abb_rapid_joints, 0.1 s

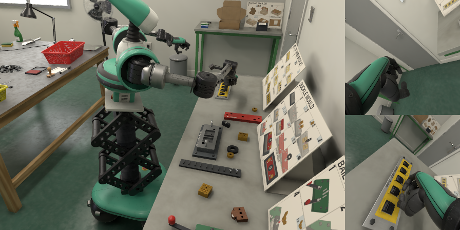R joints 87 24 -85 77 86 -51 -10, 589 28 22, 0 1 -100, 49 87 1, 1, tips 18 35 105, 18 60 106, 7 43 69, -10 40 61, -21 39 55. L joints 79 117 -79 133 38 -34 51, 442 468 129, 37 24 -90, -92 -4 -39, 14, tips 17 -27 106, 17 -67 108, 6 -44 74, -10 -40 66, -21 -39 60. Torso joints 221. Base. Camera -50 -1347 731, 19 84 -51, 98 -22 -1
T_ROB_R: MoveAbsJ [87.2,24.2,-84.9,76.8,86.2,-50.9,-10.5], vmax, fine, tool0;
T_ROB_R: g_MoveTo 1.1;
T_ROB_R: Set_thumb [17.9,35.3,105.1];
T_ROB_R: Set_index [18.4,59.7,106.4];
T_ROB_R: Set_middle [6.7,43.2,69.1];
T_ROB_R: Set_ring [-9.8,40.1,61.3];
T_ROB_R: Set_little [-21.3,39.3,55.1];
T_ROB_L: MoveAbsJ [79.4,117.2,-79.5,132.9,38.1,-33.8,51.1], vmax, fine, tool0;
T_ROB_L: g_MoveTo 13.6;
T_ROB_L: Set_thumb [17.1,-26.7,106.2];
T_ROB_L: Set_index [17.4,-66.7,108.1];
T_ROB_L: Set_middle [6.4,-43.8,74.1];
T_ROB_L: Set_ring [-9.9,-40.2,66.0];
T_ROB_L: Set_little [-21.1,-38.8,59.6];
Set_torso [220.5];
Set_base [0.0,0.0,0.0];

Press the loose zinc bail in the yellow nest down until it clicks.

T_ROB_R: MoveAbsJ [87.7,24.1,-84.1,76.4,87.6,-52.2,-12.6], vmax, fine, tool0;
T_ROB_R: g_MoveTo 5.7;
T_ROB_R: Set_thumb [17.5,31.8,106.2];
T_ROB_R: Set_index [18.4,61.8,107.3];
T_ROB_R: Set_middle [6.2,42.8,73.5];
T_ROB_R: Set_ring [-9.8,39.7,64.4];
T_ROB_R: Set_little [-21.1,39.2,58.0];
T_ROB_L: MoveAbsJ [79.3,117.0,-79.6,132.8,37.9,-33.9,51.1], vmax, fine, tool0;
T_ROB_L: g_MoveTo 13.9;
T_ROB_L: Set_index [17.4,-67.4,108.2];
T_ROB_L: Set_middle [6.3,-43.9,73.6];
T_ROB_L: Set_little [-20.8,-38.7,59.6];
Set_base [-0.1,-0.1,0.0];
